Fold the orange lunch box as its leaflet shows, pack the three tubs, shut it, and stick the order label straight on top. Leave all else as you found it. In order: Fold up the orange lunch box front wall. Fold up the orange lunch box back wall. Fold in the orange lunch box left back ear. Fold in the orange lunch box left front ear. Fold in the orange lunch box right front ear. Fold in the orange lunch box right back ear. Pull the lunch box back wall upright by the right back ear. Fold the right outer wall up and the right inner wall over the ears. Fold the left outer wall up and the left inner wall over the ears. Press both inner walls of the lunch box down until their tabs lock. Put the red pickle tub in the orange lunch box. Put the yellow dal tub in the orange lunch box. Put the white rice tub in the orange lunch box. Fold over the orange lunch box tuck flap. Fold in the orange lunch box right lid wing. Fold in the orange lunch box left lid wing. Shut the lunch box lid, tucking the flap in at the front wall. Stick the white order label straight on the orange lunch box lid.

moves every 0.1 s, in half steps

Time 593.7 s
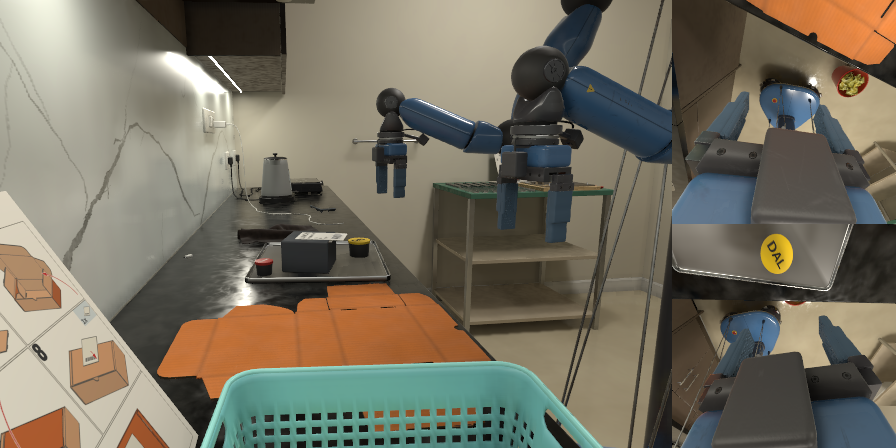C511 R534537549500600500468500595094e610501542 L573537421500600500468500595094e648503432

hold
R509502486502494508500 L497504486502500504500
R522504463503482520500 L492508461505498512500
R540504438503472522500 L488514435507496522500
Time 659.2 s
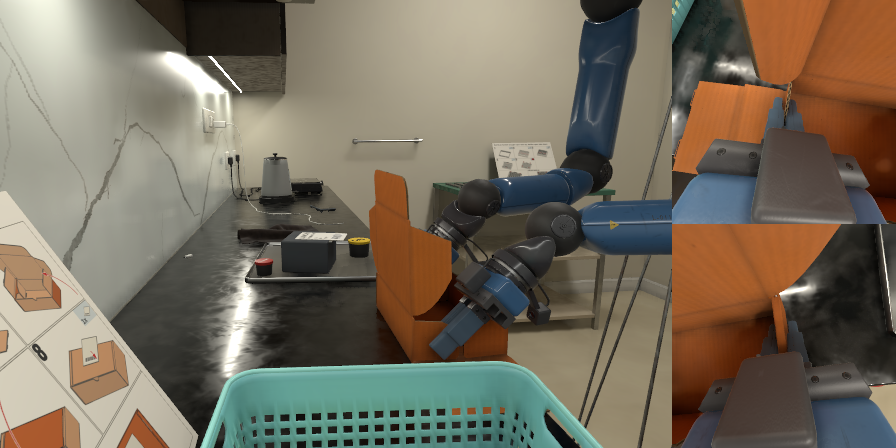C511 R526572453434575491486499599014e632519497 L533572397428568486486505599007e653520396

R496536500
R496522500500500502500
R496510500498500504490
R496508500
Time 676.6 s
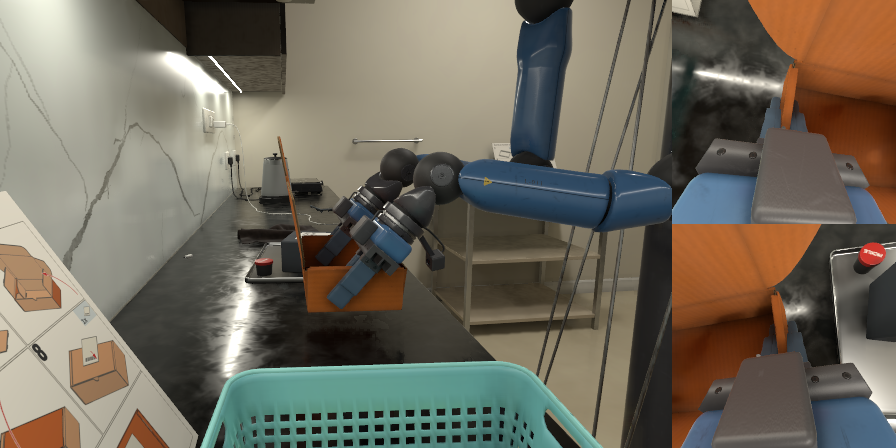C511 R491558465434575492488500599012e604520499 L498558410434575492488499599013e616517401

hold
hold
R502514500 L500516500
R504532500 L500534498
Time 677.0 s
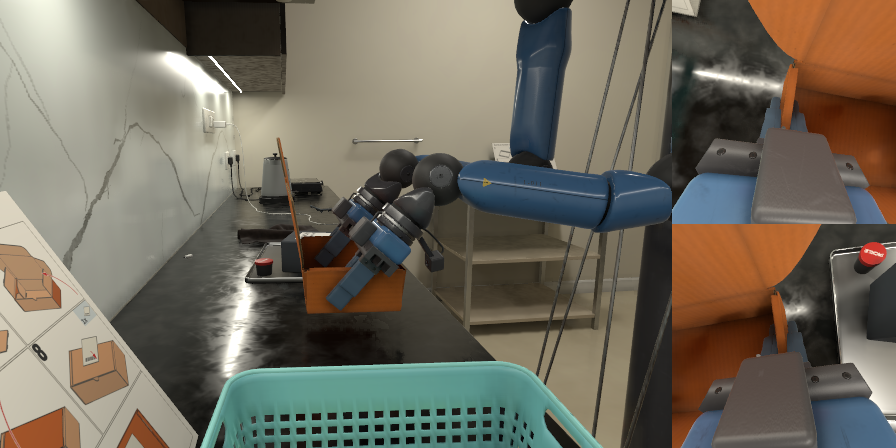C511 R491559465434575493488499599012e604520499 L498560410434575493488499599013e615517401

R504548500498498500500 L498550498498498500500
R504556500 L498558498
R502548500498496498500 L498550496498498498500
R502532500498496496500 L498536496498496496500
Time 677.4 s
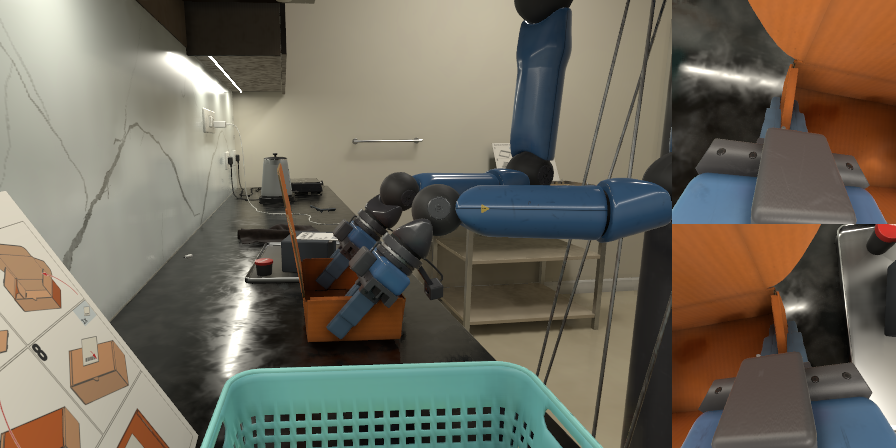C511 R491570465434575493489500599012e603520499 L498571410434575493489499599013e615517401

R504516500 L498520496
hold
hold
hold
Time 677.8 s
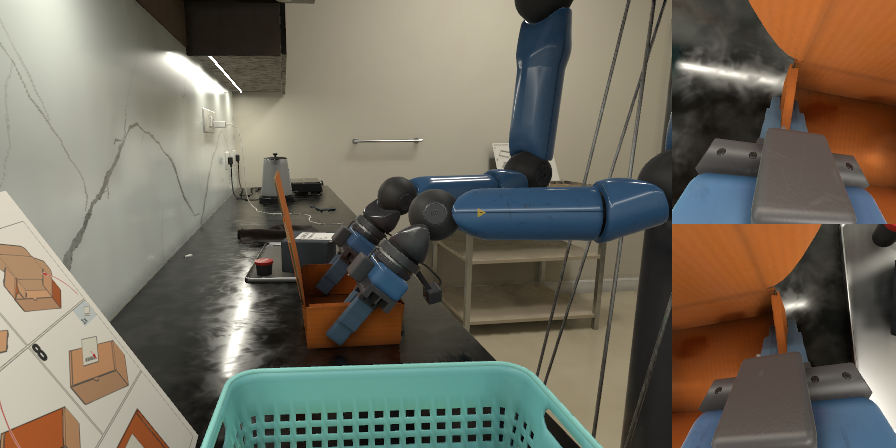C511 R491572465436576493489500599012e602520499 L498572410436576493489500599013e613516401

R502498498500496502515 L498504496500496500515
R502496498 L498502496
R502494498498496502500
R504492498 L498496496
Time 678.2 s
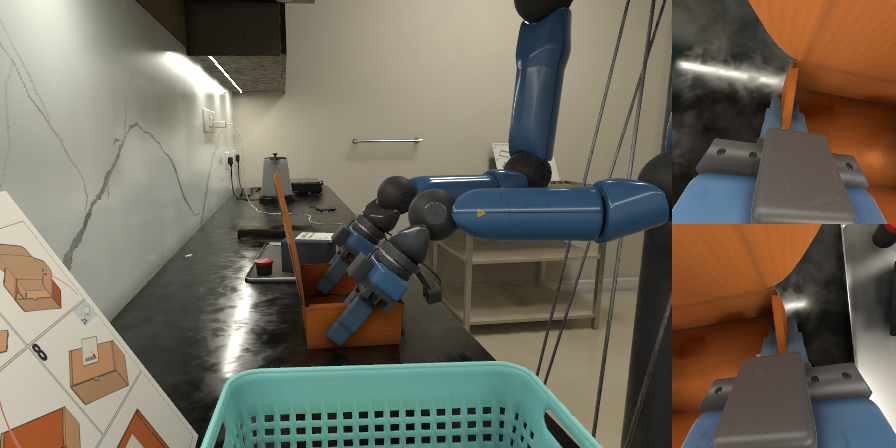C511 R491572465436576493488500599020e602520499 L498572410436576493488499599013e613517401

R504474500 L500476496
R500450502 L500452498
R500434500 L498434500
R500426504 L500428500500500498500
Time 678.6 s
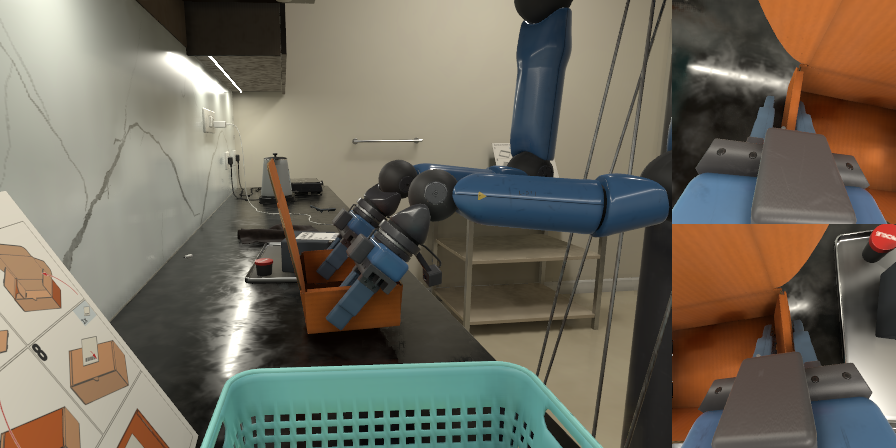C511 R491562465436576491487501599028e604520499 L497563410436576492487500599028e614517401

R503426526502500492500 L512432495505500484500
R505430552503500484500 L525442485510502470500
R506448576503500480500 L544462470512502463500
R502466608505502480500 L565484444510500461500
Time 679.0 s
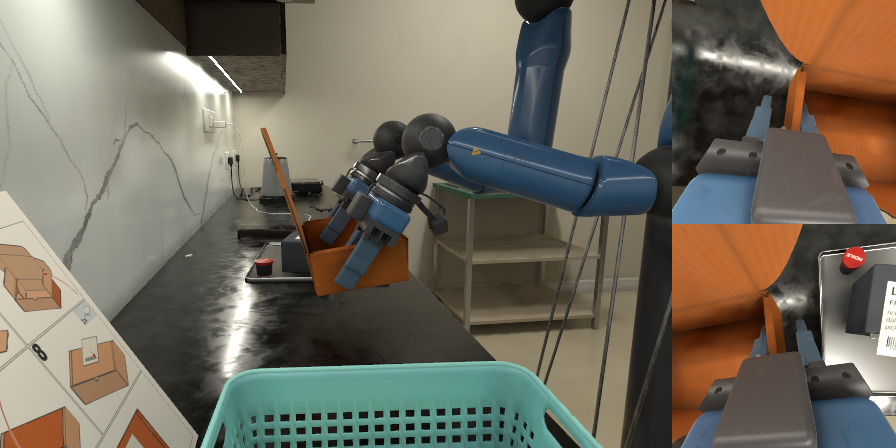C511 R493548471443582491487501599037e600520498 L502550411449586498488495599038e610515401

R500502498500500500500 L500500500500500500500
L502494500502500500503
L502498494
L500502494502502500500
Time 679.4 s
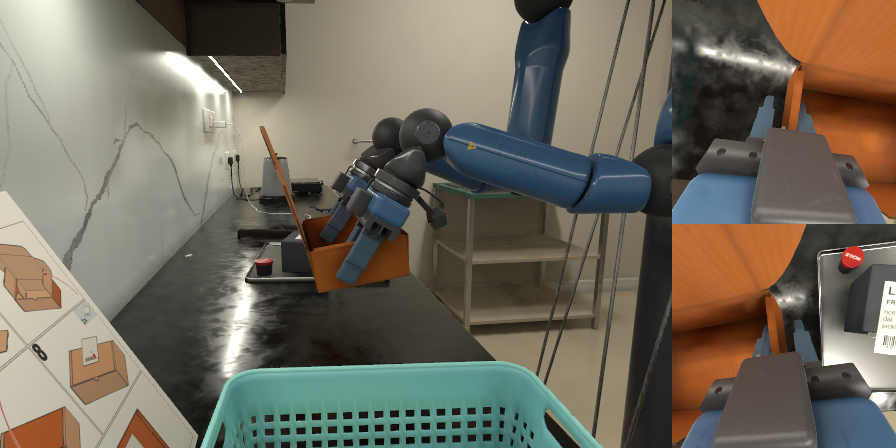C511 R493548470443582492487501599029e600520498 L502550412449586497487496599029e609515402

hold
hold
hold
hold
